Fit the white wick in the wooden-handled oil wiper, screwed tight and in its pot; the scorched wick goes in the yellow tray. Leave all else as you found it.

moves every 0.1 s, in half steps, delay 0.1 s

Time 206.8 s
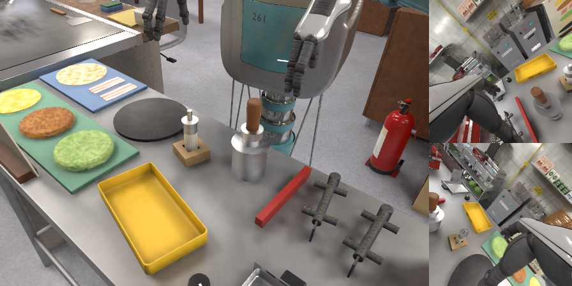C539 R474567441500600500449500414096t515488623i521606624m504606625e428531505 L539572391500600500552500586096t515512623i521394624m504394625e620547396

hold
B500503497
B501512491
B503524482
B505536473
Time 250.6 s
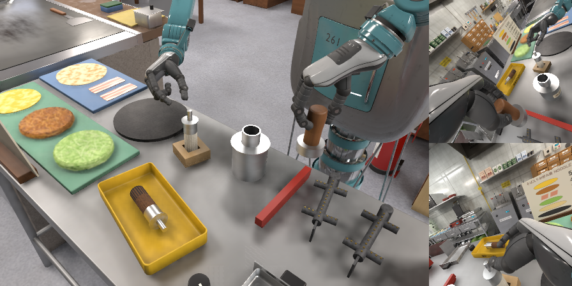C539 R477601418551538423417499445014t515527624i515567625m507544574e487553531 L541580367500600500598500521023t515473624i523435625m506436626e627524332

R510516508497498495500
hold
R500500500
hold
hold
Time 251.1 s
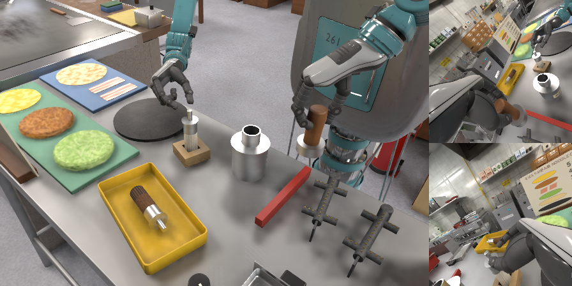C539 R479604419553534422417500444014t515527624i515567625m507544574e488554531 L541580367500600500598500521023t515473624i523435625m506436626e627524332

R504502491 Lt501482495i499510497m500510495
R509506481
R514510476
R515512478t500502500i500499500
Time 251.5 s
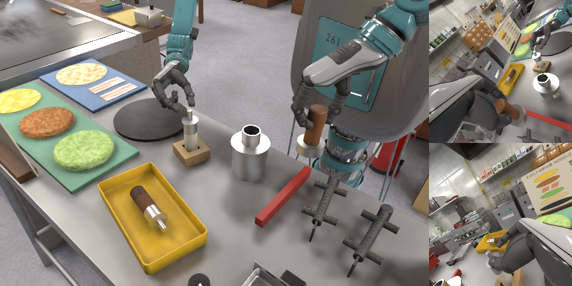C539 R480605417553534422417500444014t515527624i515567625m507544574e487556530 L541580367500600500598500521023t515474624i524435625m507436625e627524332

R515510479t500505500i500495500
R512508482
R510504489t500505500i500495500
Rt499504500i500495500
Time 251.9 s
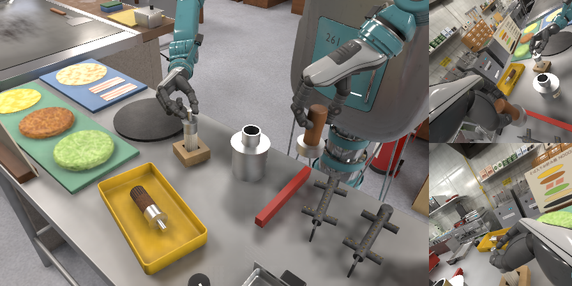C539 R483607412553534422417500444007t515531624i515563625m507544574e487561528 L541580367500600500598500521023t515474624i524435625m507436625e627524332

R500500500t499504500i500495500
Rt500504500i501495500
Rt500505500i501494500
Rt501503499i501496499
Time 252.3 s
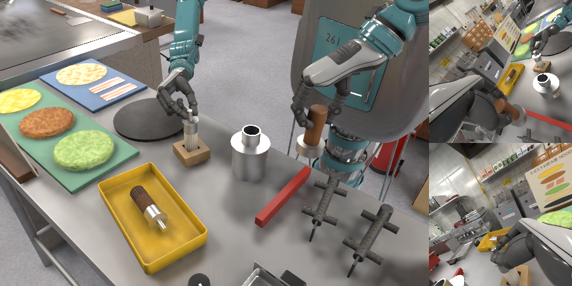C539 R483607412553534422417500444002t515534625i516559626m507544574e487562528 L541580367500600500598500521023t515474624i524435625m507436625e627524332

Rt501507497i501493497m500500499
Rt501511496i501489495m500500497
hold
Rt501511497m500500497
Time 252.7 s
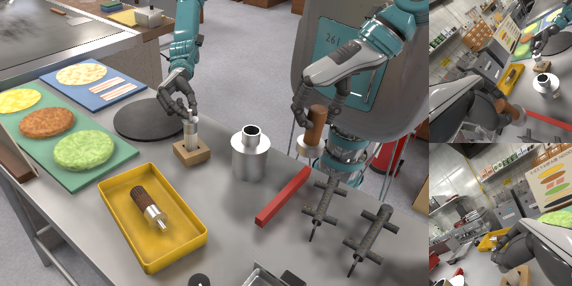C539 R483607412553534422417500444000t515535624i516557625m507544572e487562528 L541580367500600500598500521023t515474624i524435625m507436625e627524332

Ri502490497m500500497
Rm500500497
R499498498m500500497
hold
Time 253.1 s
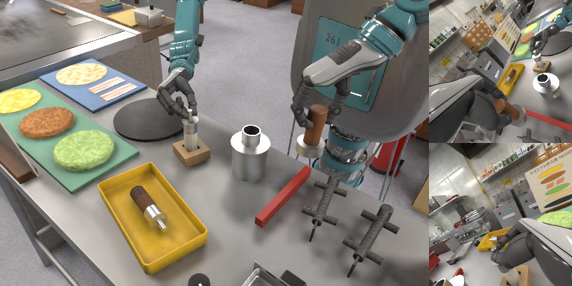C539 R483607412553534422417500444000t515536624i516557626m507544568e487562528 L541580367500600500598500521023t515474624i524435625m507436625e627524332

Rm500500497
hold
Ri501489496m500500497
R500492500
R500474500
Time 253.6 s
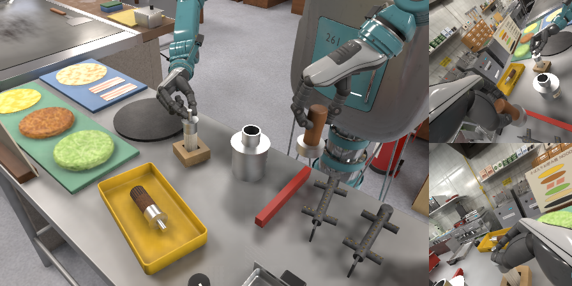C539 R483606412553534422417500444000t515536624i516557625m507544564e487562527 L541580367500600500598500521023t515474624i524435625m507436625e627524332

R500454500m500501499
R504436499 Lt502481495m499509497
R511428495e492440502
R524434490e486418487
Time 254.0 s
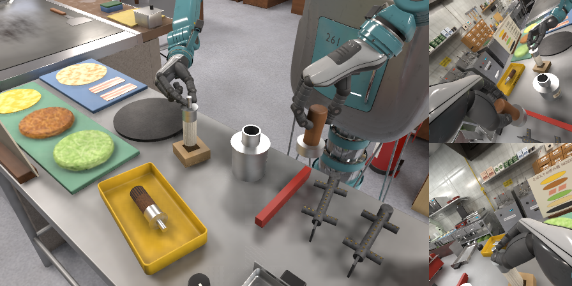C539 R483596412553534422418500443001t515536624i516557625m507545563e487558530 L541580367500600500598500521023t515474624i524435625m506436625e627524332

R537440484
R550440479
R561436474
R573442471
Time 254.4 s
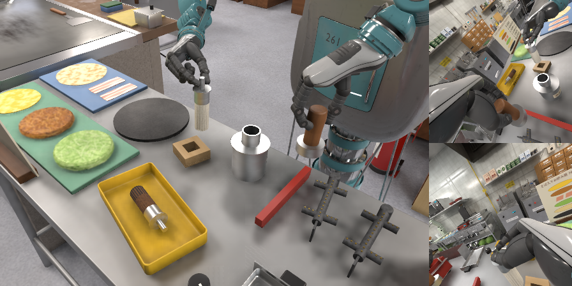C539 R492583408553534422417500444001t515536624i516557625m507545563e485541525 L541580367500600500598500521023t515474624i524435625m506436625e627524332

R578452467
R582468466
R580480467
R569490472
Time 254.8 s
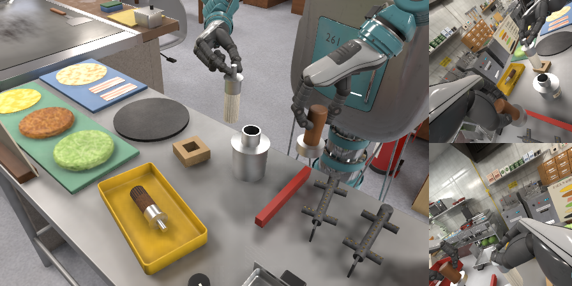C539 R509574401553535422417500444001t515536624i516557625m507545563e485525513 L541580367500600500598500521023t515474624i524435625m506436625e627524332

R549498481
R527508491
R509512496
R502508499
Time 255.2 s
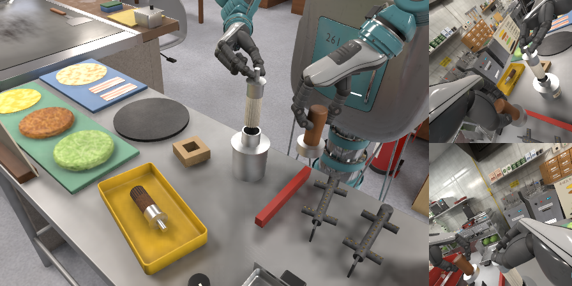C539 R518574398553535422417500444001t515536624i516557625m507545563e484522502 L541580367500600500598500521023t515474624i524435625m506436625e627524332

hold
hold
R498512501499500498500
R498524499501500496500
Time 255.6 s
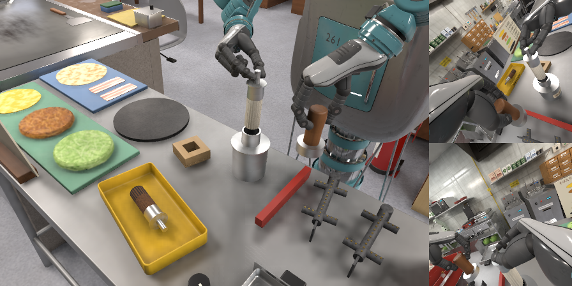C539 R518575398553534422417500444001t515536624i516557625m507545563e484523502 L541580367500600500598500521023t515474624i524435625m506436625e627524332

R498534499
R500540500
R500550500
R500558500
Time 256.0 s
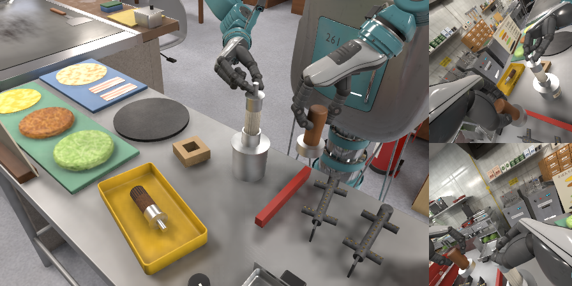C539 R518583398553534423417502444001t515536624i516557625m507545563e482528500 L541580367500600500598500521023t515474624i524435625m506436625e627524332

R500558500
R500552500
R500540500
R500528500
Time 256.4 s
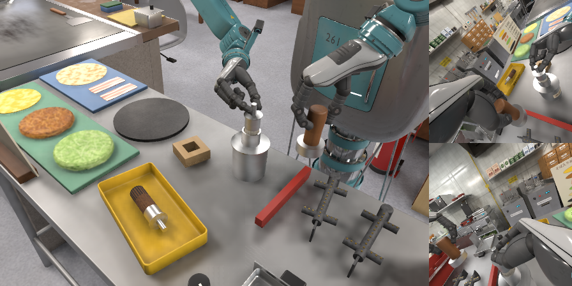C539 R518595398553534423417502444001t515536624i516557625m507545563e481538497 L541580367500600500598500521023t515474624i524435625m506436625e627524332

R501514502
hold
hold
hold
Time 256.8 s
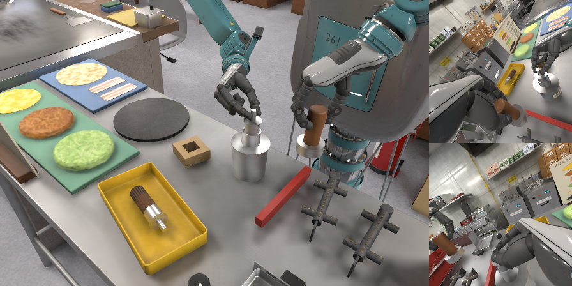C539 R518597398553534422417502444001t515535624i516557625m507545563e481541497 L541580367500600500598500521023t515474624i524435625m506436625e627524332

hold
R500514500t503518494i503484494
R499528498t503524490i504478490
R500530500i504477490
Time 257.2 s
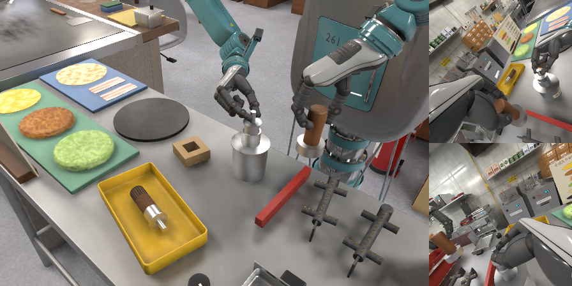C539 R518599398553534423417502444000t515536624i516557625m507545563e481542497 L541580367500600500598500521023t515474624i524435625m506436625e627524332

R500520500t502519493i502482493
R500514500t501506498i500494498
R500508500t500499500i500500499
Rt500498500i500501500
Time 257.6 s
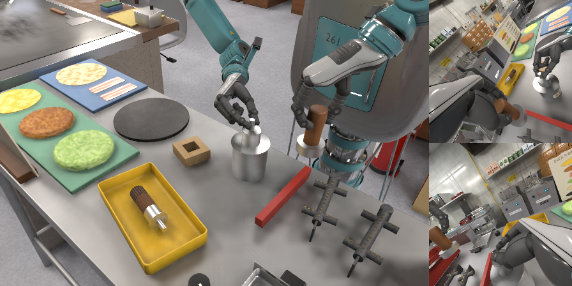C539 R518603398553534422417502444001t515536624i516558626m507545563e481546496 L541580367500600500598500521023t515474624i524435625m506436625e627524332

Rt500498500i500501500
Rt500497500i500502500
Rt500494500i500505500m500500502
Rt500490500i499512499m500501504
Rt500486500i499515500m500499507
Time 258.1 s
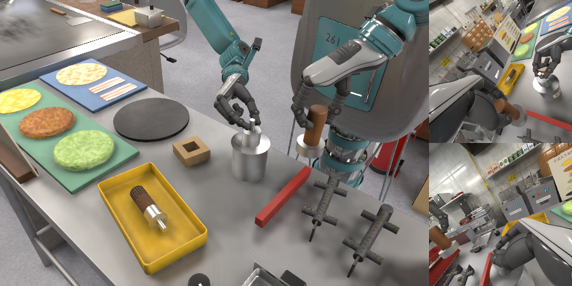C539 R517604398553534423417502444006t515532624i516561625m507545563e481546496 L541580367500600500598500521023t515474624i524435625m506436625e627524332

Rt500488500i499512500m500499504
Rm499499505
Rm499499505
Lt502480495i498511497
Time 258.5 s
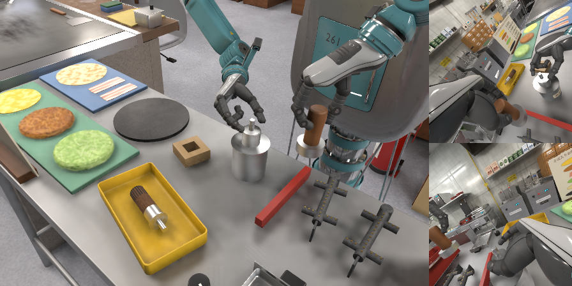C539 R518604398553534423417502444027t515518624i515576625m507544570e481546496 L541580367500600500598500521023t515474624i524435625m506436625e627524332

R500510500501500502500 L496500507500494500500t503477493i498513496m500511495
R502522499503500505500 L487498520500482500500t503476493
R502530499506502507500 L478498528500462500500
R500530500508502506500t500502500i500499500 L474498534500442500500
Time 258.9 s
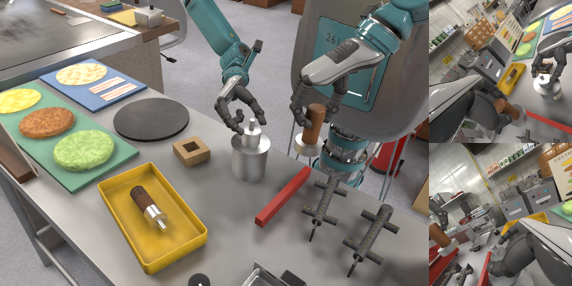C539 R518606398553536423417501444028t515517624i515577625m506543574e481547494 L540580368500600500596500526023t515473624i524435625m506436625e624523332

R502530499508500506500t500506500i500495500 L469498539500424500500e384454545
R500526500505500505500 L465496546500412500500e366452566
R500516500503500503500t500505500i500495500 L461496549500408500500e363462585
R500506500t500501500i500498500 L462498551500406500500
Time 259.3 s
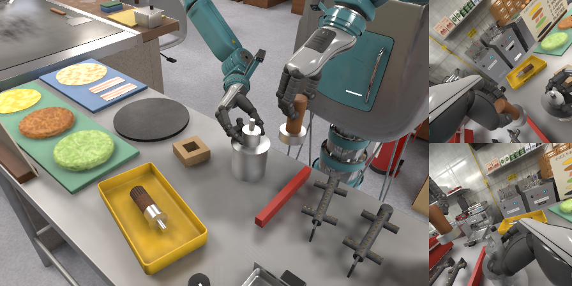C539 R518612398551541424417500444023t515521624i515574625m506543574e481549491 L534580376500600501571499571023t515473625i524435625m507436625e601515341

Rt501510498i501489498m500500498 L461498549500406500500
R500500500t501519495i502481495m500500497 L464498551498406501500e402498600
Rt502523494i503477494m500500497 L465498548498406501500e422494603
Ri503478494m500500497 L466496544499408502500e431526582
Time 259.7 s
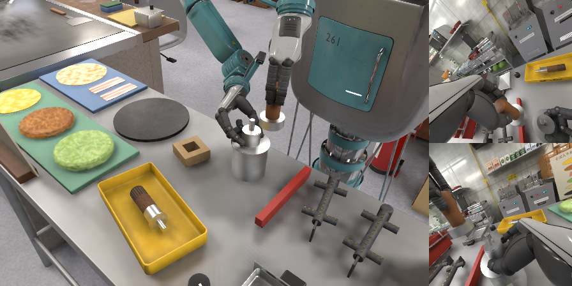C539 R518613398551542425417500444020t515522624i515572625m506543572e481549491 L526579387500600501509499600023t515473625i524435625m507436625e576512361

Rt502523494i503477494m500500497 L472498534501414502500e441560551
Ri503477493m500500497 L479502524500422500500e454548547
Rm500500497 L486504516500440500500e474518542
L489504513501460502500e485504531
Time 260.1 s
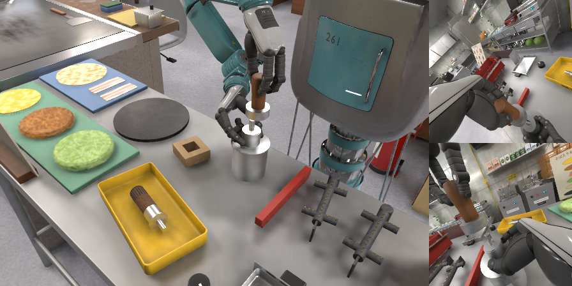C539 R518613398551542425417500444020t515522624i516571625m506543568e481549491 L520579395500600500448500586023t515473625i524435625m507436625e564520376

Rt502524493m501500497 L494502508501480502500e492502517
L499502502e497502505
Le501496502
Rm500501498
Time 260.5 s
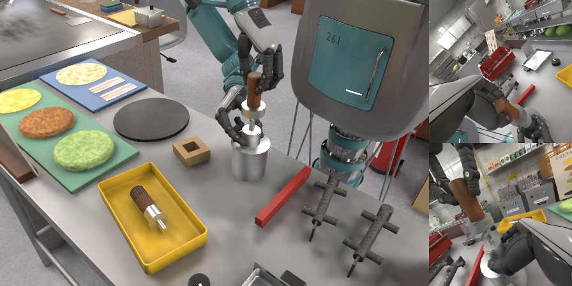C539 R518613398551542425417500444020t515522624i516571625m507543565e481549491 L519580397500600500433500574023t515473625i524435625m507436625e562521380

L500498500500500500500
L500504500
L500516500t502477493m500510496
L500528500e494526491
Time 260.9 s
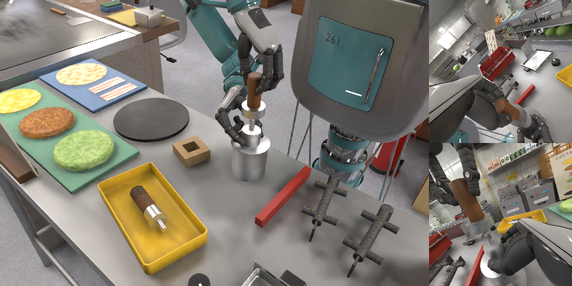C539 R518613398550542425417500444020t515522624i516571625m507544563e481549491 L519580397500600500433500574023t515473625i524435625m507436625e562520380

L500532500e495532487
L500532500e495522495
L500532500e498508501
L501530502e499506502
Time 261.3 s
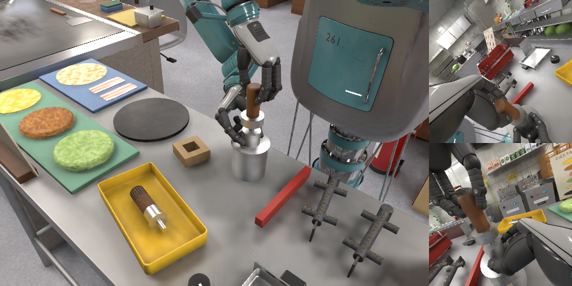C539 R518613398551542425417500444020t515522624i516571625m507544563e481549491 L519586397500600500433500574023t515473625i524435625m507436625e561525379

L500528500e495506505
L500522500500502500500
L500510500500512500500t502478493i497512496
L502504499500530500500e502514483
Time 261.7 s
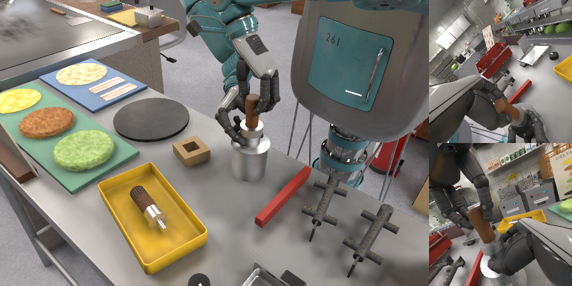C539 R518613398551542425417500444020t515522624i516571625m507544563e481549491 L519592397500600500433500575023t515473625i524435625m507436625e560527380

L500500500500554500500e507532463
L499500498500576500500e515526453
L498500499500594500500e523514446
L498498501500604500500e532476450
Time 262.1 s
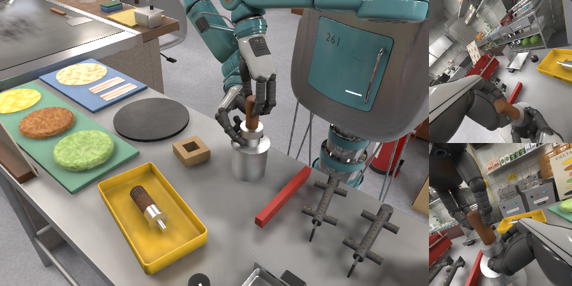C539 R518613398550542425417500444020t516523624i516571625m507544563e481549491 L519593397500600500465500594023t515473624i523435625m507436625e561531373

L498500501500608500500e542446454
L500500500500610500500
L500500500500610500500
L502500499500610500500
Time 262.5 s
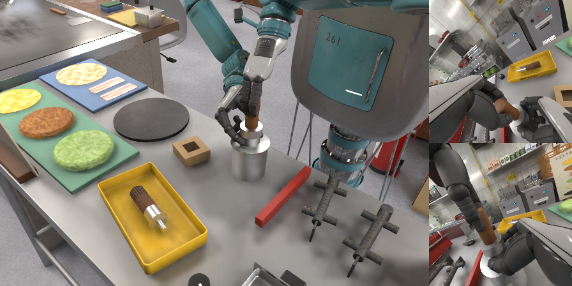C539 R518613398550542425417500444020t516523624i516572625m507544563e481549491 L518593397500600500541500591023t515474624i523435625m507436625e570524363

L500500500500612500500
L501500502500612500500
L500500500502610499500e573512440
L500500500502606499500
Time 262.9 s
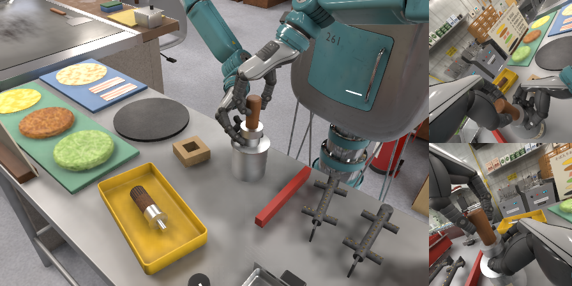C539 R518613398550542425417500444020t516523624i516571625m507544563e481549491 L519593397500600500595500532023t515474624i523435625m507436625e584526347

L500500500500594500500
L501500502500584500500
L500500500500578500500
L500500500500576500500m499509496e498526494
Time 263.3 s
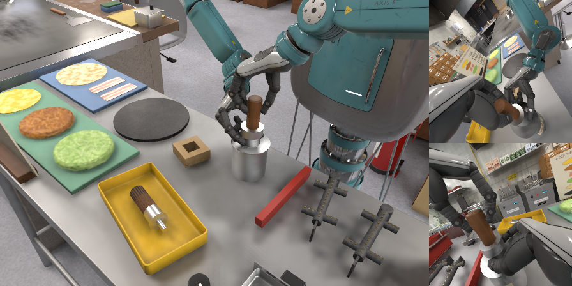C539 R518613398550542425417500444020t515522624i516571625m507544563e481549491 L519593397501600499593499464023t515474624i523435625m507436625e593528340

L500500500500576500500
L498500501502584499500
L500500500502596499500e459558517
L500500500501604502500
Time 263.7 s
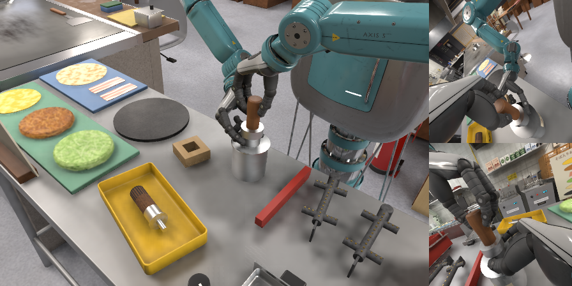C539 R518613398550542425417500444020t515522624i516571625m507544563e481549491 L519593397501600500559499419023t515473624i523435625m506436625e591537339

L501500502501610502500
L501500502500612500500e420518566
L501500502498612501500
L501500502498608501500
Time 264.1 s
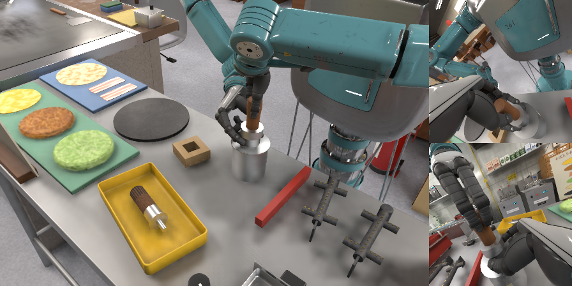C539 R518613398550542425417500444020t515522624i516571625m507544563e481549491 L519593397500600501485501401023t515473624i523435625m506436625e577545349

L500500500498596501500e438494578
L500500500496578501500t500487497i499507498m500506498
L500500500496554501500t500498500i500501500m500501500
L499500498496528499500t500501500i500499500m500499500
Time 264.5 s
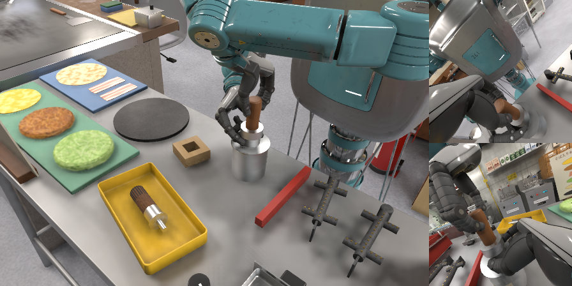C539 R518613398550542425417500444020t516522624i516571625m507544563e481549491 L519593397500600501425501434023t515473624i523435625m506436625e565545364

L499500498498500499500t500501500i500499500m500499500
L499500498498472501500t500501500i500498500m500498500
L501500498498444501500t500502500i500498500m500498500e529500453
L502500499500422500500t500505499i500494499m500493499
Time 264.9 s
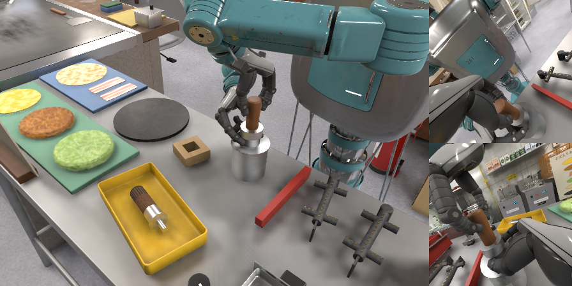C539 R518613398550542425417500444020t516522624i516571625m507544563e481549491 L519593397500600500423500436028t515476625i523432626m506434626e564545366

L500500500500404500500t500504499i500496499e564500421
L500500500501394502500t500502500i500497500m500496500
L499498498501388502500e581488423
L500498500502388501500t500499500
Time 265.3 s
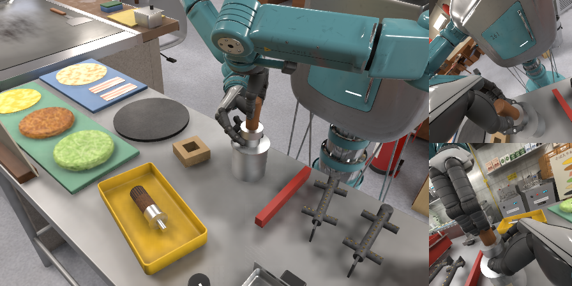C539 R518613398551542425417500444020t516522624i516571625m507544563e481549491 L519593397500600498478498403037t515480624i523428625m506427625e575545351

L500500500502390501500t500499500e574460450
L502500501502396501500
L502498501502412501500e540428487
L501498502502424501500
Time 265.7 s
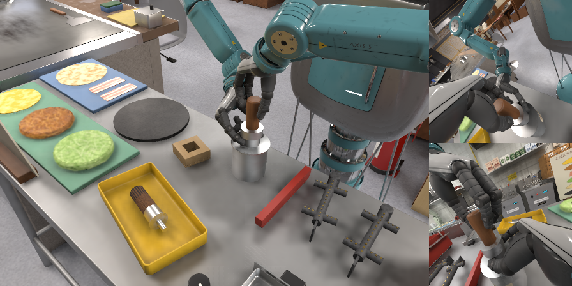C539 R518613398551542425417500444020t515522624i516571625m507544563e481549491 L519593396501600498554498416037t515479624i523427625m506427626e590537340

L500498500502430501500
L502500501502432499500
L502500501500432500500e494488508
L501500502500428500500e486530495
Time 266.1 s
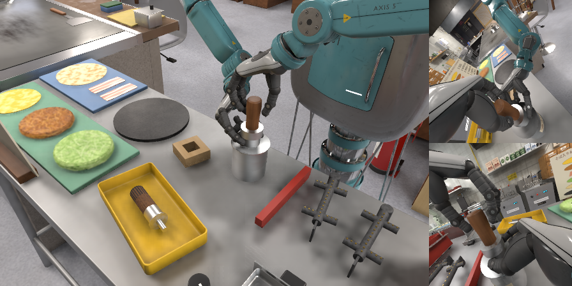C539 R518613398551542425417500444020t515522624i516571625m507544563e481549491 L519593397501600500589499455036t515479624i523427625m506427626e593522342

L498500499501414502500e470550504
L498498499501400502500
L498498501501390502500
L498500501500388500500
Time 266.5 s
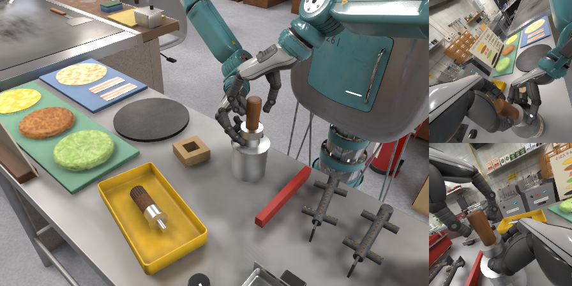C539 R518613397550542425417500444020t515522624i516571625m507544563e481549491 L519593397501600500599499514036t515479624i523427625m506427626e588529343

L498500501498388501500e420496575
L500500500498388499500e428486581
L501500502499388498500
L501500502500388500500e445508574
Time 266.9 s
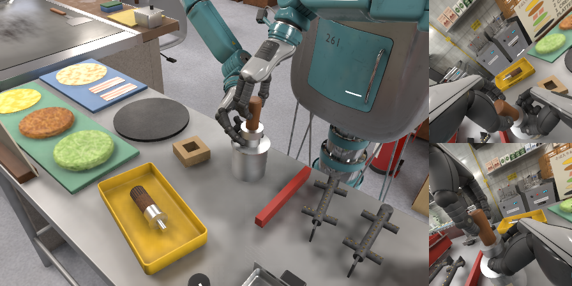C539 R518613398551542425417500444020t515522624i516571625m507544563e481549491 L518593396500600501558499582036t515479624i523427625m506427626e572528357

L502502501499388498500e454534560
L500500500499388498500t500498500i500501500m500502500
L502502499499398498500t500495500i500505500m500506500e471516549
L502500501498412499500e481494544
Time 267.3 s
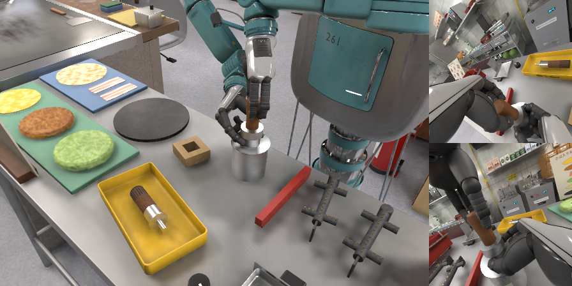C539 R518613398551542425417500444020t515522624i516571625m507544563e481549491 L519593397500600501479499598036t515478624i523427625m506428626e562534370

L501498502498436501500t500496500i500505500m500506500e490486532
L498500501500460500500t500496500i500505500m500506500e497458534
L499500498500480500500t500500499i501500500m500501500e499454529
Lt501493498i500502499m500503498
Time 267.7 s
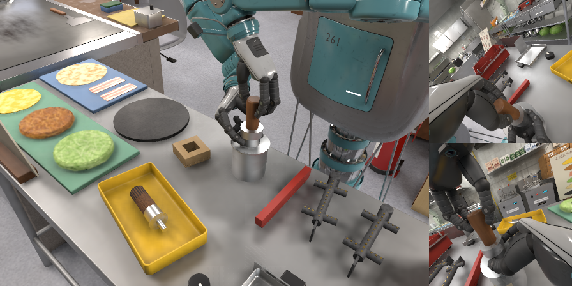C539 R518613398551542425417500444020t515522624i516571625m507544563e481549491 L519593397500600500435500576026t515475625i523433626m506434626e560529378

Lt502484496i499505498m500506497
Lt503479494i499510497m499510495
hold
Lm500511496
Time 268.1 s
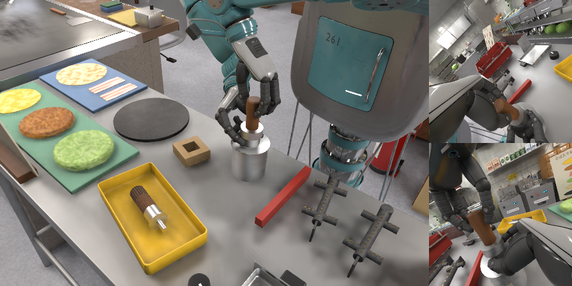C539 R518613397551542425417500444020t515522624i516571625m507544563e481549491 L519593397500600500433500574024t515473624i524434625m506434625e560527380

hold
L500500500500508500500
L500500500500520500500e505506486
L500500500500544500500e506522469
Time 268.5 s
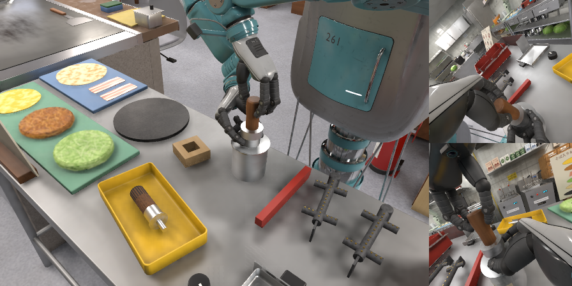C539 R518613398551542425417500444020t516522624i516571625m507544563e481549491 L519593397500600500436500577023t516473624i525434625m507435625e560526380

L499500498500568500500e510528458
L499500498500588500500e519522447
L500500500501602502500
L500500500500608500500
